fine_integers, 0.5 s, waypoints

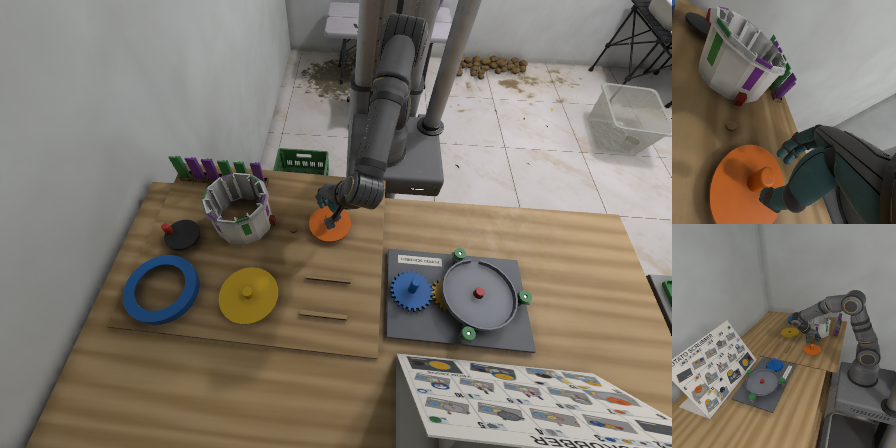R 359 -139 918, 0 0 -100, -78 -63 -1, 41, tips 13 13 104, 20 66 105, 5 66 105. Base. Camera 830 -87 1621, -53 -4 -85, -8 100 0
35866,-13922,91790,-28326,13452,-17,4097,1267,1273,10407,1981,6630,10547,539,6630,10512,0,0,0

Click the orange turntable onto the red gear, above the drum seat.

35975,-13933,89600,-28378,13394,-46,4112,1280,1165,10443,1979,6641,10530,537,6697,10511,-2,4,0
